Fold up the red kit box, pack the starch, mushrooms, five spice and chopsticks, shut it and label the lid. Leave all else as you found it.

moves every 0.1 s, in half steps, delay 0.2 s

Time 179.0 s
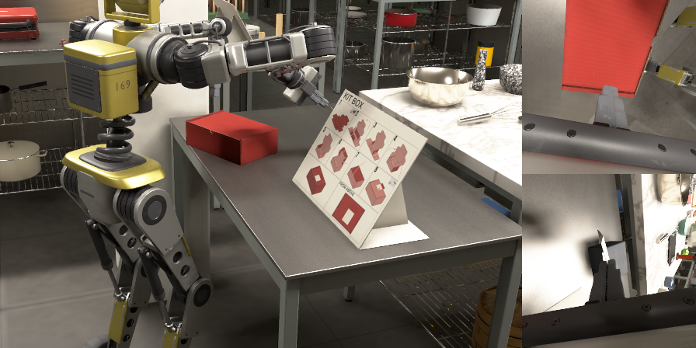C524 R541653737568564536557423529000e530590658 L461660773492598484431483430000e396617795

R392500530500482500500
R392500530500482500500
R392498530500484500500e474494580
R392500530498484500500e466494584
R394500531498482500500e462498581
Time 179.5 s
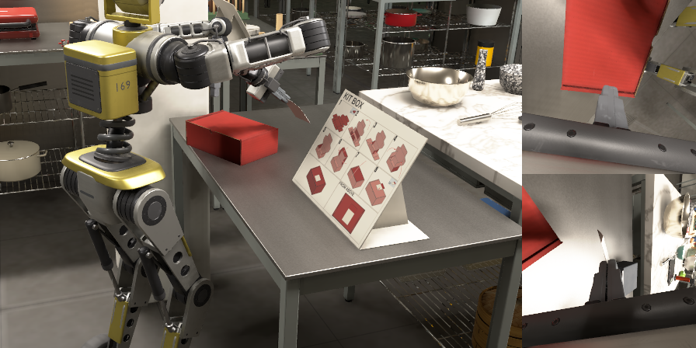C524 R513653745562563546551423537000e526590677 L461660773492598484431483430000e396617795

R404500527499484502500e461502571
R413500525500486502500e461502563
R425502524500488502500
R437506521498490500500
R462504511498494500500
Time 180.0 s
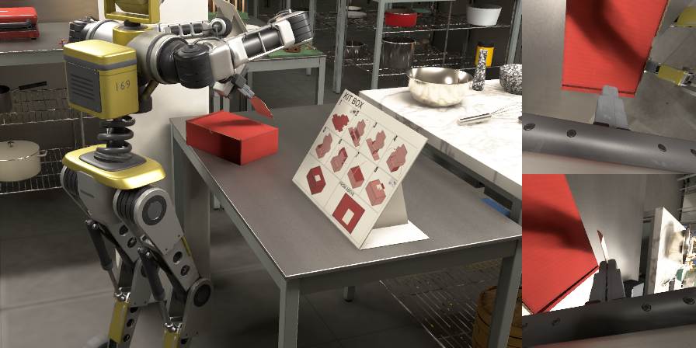C524 R487653752555564554546423544000e516590695 L461660773492598484431483430000e396617795

R486502503
hold
hold
R498518499
R494534493 L505502497
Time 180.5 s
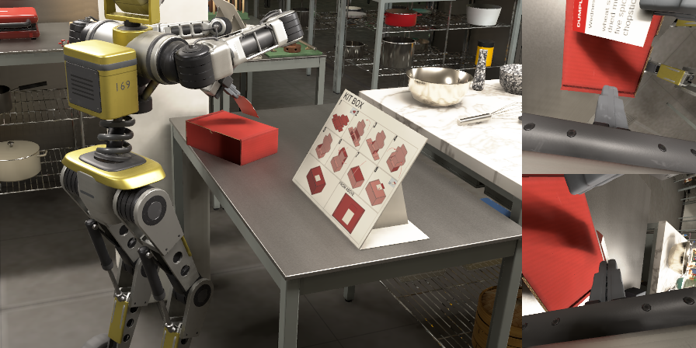C524 R480653755553565555545424547000e513591699 L462660773492598484431483430000e396617795

R486538485 L527516477497498505500
R478532478 L551530453494498508500
R478532475 L562536442490500509500
R480534476 L562538440492500508500
R483538481 L554546440495500505500
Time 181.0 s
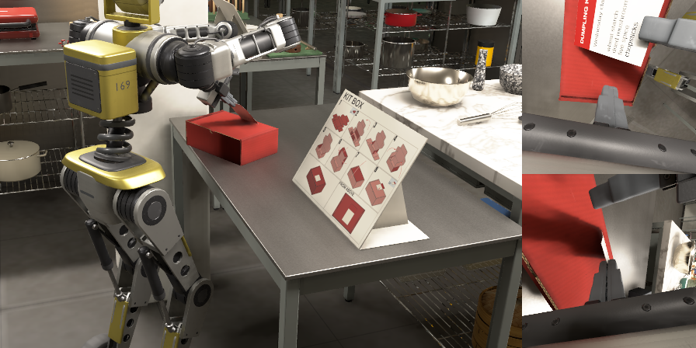C524 R477661751553565555545424547000e511597703 L469664767488597481433478430000e407620790

R486542485 L544550442
R489544490 L524542463498500500500
R492542494 L507532486
R495528497 L500526498
R498510500500500500514 L498524499
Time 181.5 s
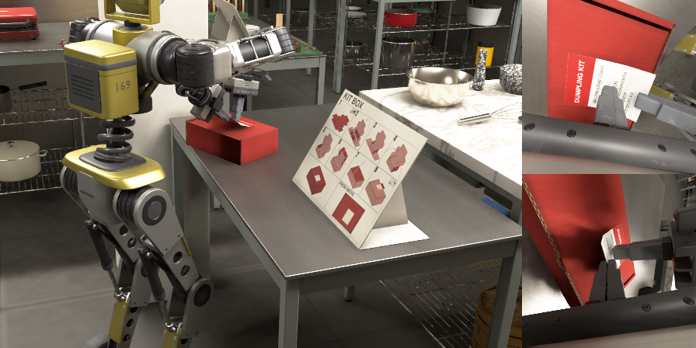C524 R473672747553565555545424547000e508605707 L479675754484596477434472431000e417625782

R502494501 L498516500
R503488503
R497490497
R489496486
R483498481e487498513
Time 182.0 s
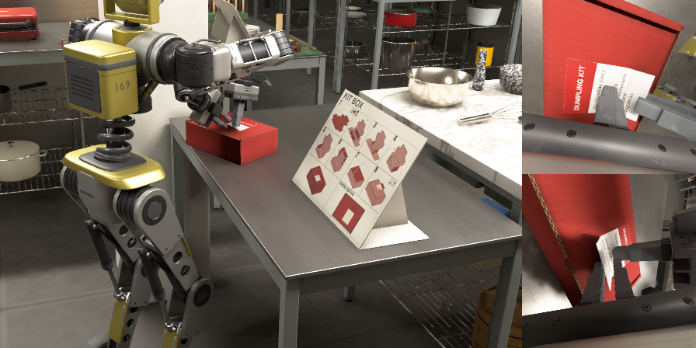C524 R473673747553564555545424547014e508605707 L479678754485596477433473431000e417626782

R478496487e478486520 L498510500502500500500e498504500
R462488523e458480532 L500498500508500492500e488500509
R443482561e446488540 L500486502517500484540
R431478580e438492541 L500486502520500479540
R434478575 L500492500522500478540
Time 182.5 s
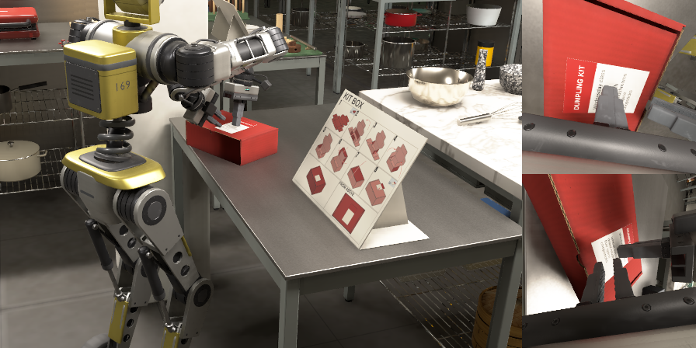C524 R466671748553564556545424546014e499603713 L479678753489597481432478430000e415625783

R460486547 L500500500522500478527
R485496516 L500504500520500481500
L500514500512500489500
L500524500
L500520500492500508500
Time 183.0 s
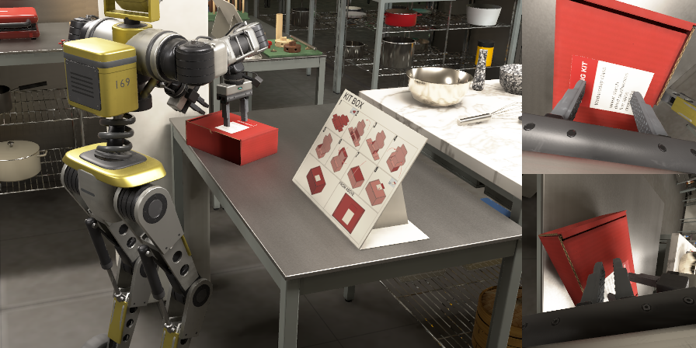C524 R455667760553565555545424547014e490602718 L480677754507600500431505428066e411624786

L500512500485500514500
L500510500488500511500
hold
hold
hold
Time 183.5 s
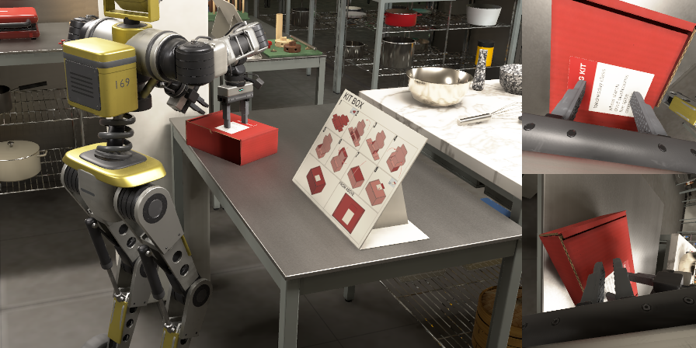C524 R454667760553564555545424547014e490602718 L480678754502600494431497428065e412624785

hold
R503500503
hold
R503502503
R502502501
hold
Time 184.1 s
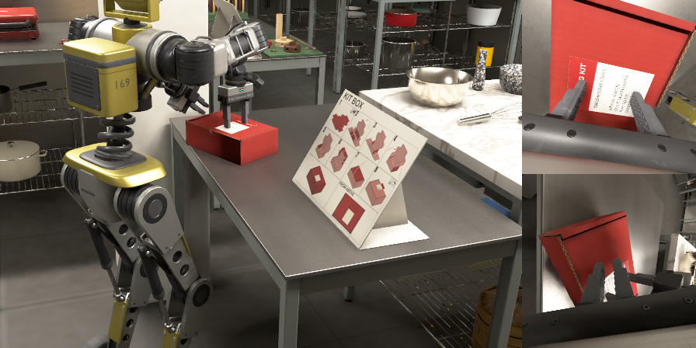C524 R455667761553564555545424547014e491602718 L480678754502600494431497428065e412624785

hold
L500516502507500494500
R500498502 L501516504515500486500
R503488503 L500514502510500489500
R505478505 L500510502
R505472505 L501488504500500500500
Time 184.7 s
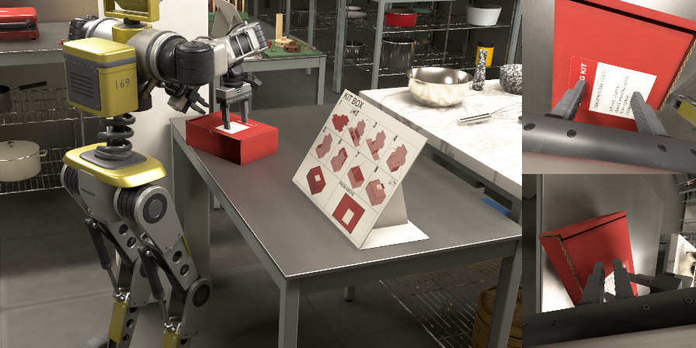C524 R455666761553564555545424546014e491602718 L480678754509600501431507428066e411624786

R503470505500500500540 L504462507502500500540
R503470503500500500540 L511440512501500498540
R505470503500500500540 L516438515500500500523
R505472505500500500540 L522444524
R505474505500500500540 L527450528
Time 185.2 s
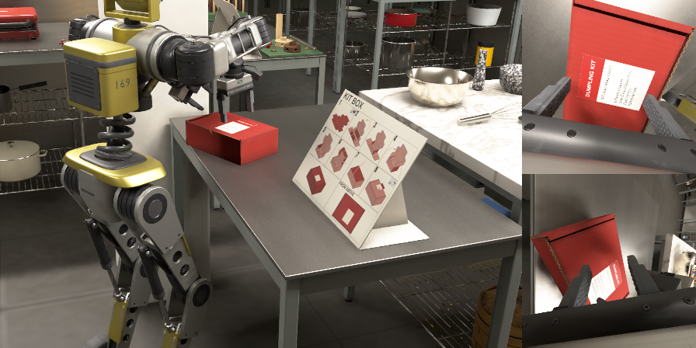C524 R456659762552565555545424547063e493597717 L482668756509600502431507428110e412619787

R502484501500500500519 L530450530
L529454528
L517472519
L506490507
hold
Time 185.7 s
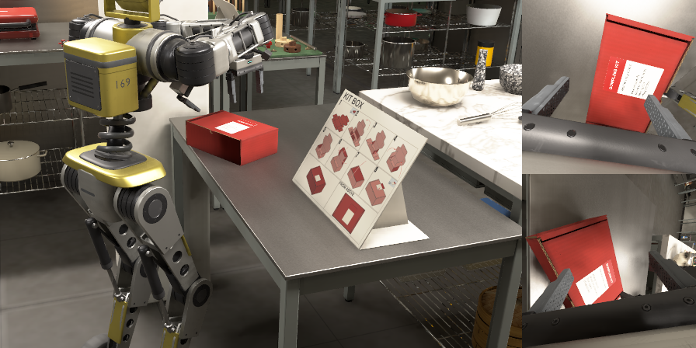C524 R457655762552565555545424547110e494595716 L488656763508600502431507428110e416611785

hold
hold
hold
R498500500
L500502498
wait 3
R510476483e514474489 L510496491
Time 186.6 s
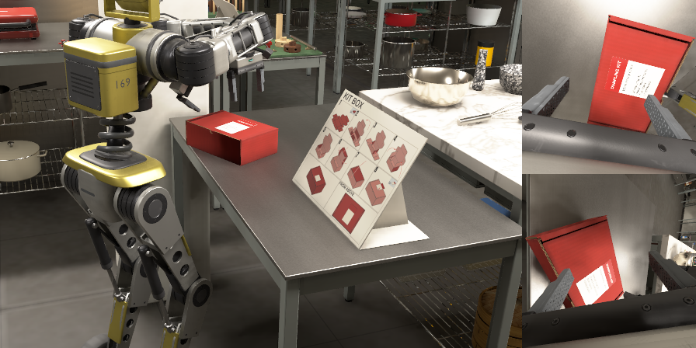C524 R456655763552565555545424547110e494595716 L488656763508600502431507428110e416611785

R521452466e521440476 L520490481
R527440457e523426468 L527488473
R526446461e519430467 L523488476
R515468476e509452477 L515492486
R504488493
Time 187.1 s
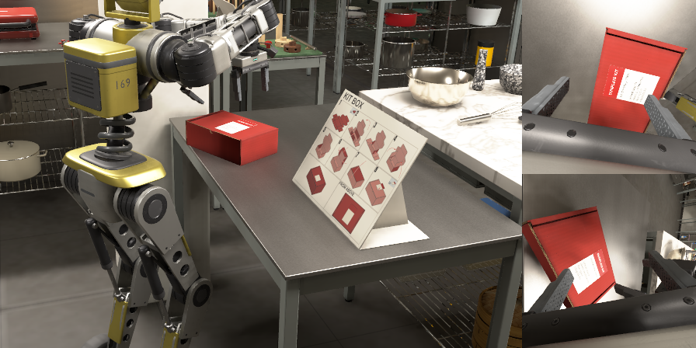C524 R461644755552565556545424546110e498582710 L493654758508600502431507428110e421610782

hold
R500500502
hold
hold
hold
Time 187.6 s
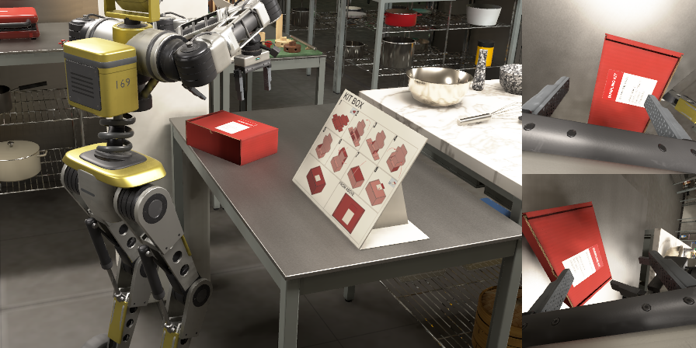C524 R462642754552565555545424547110e498579709 L494654758508600502431507428110e422610781

hold
hold
hold
hold
hold
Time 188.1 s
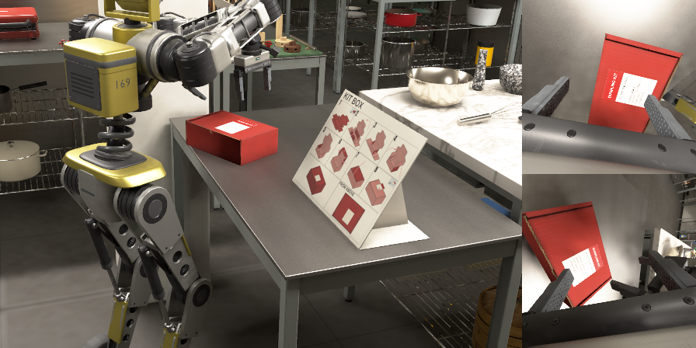C524 R462643754552565555545424547110e498579709 L494654758508600502431507428110e422610781

done
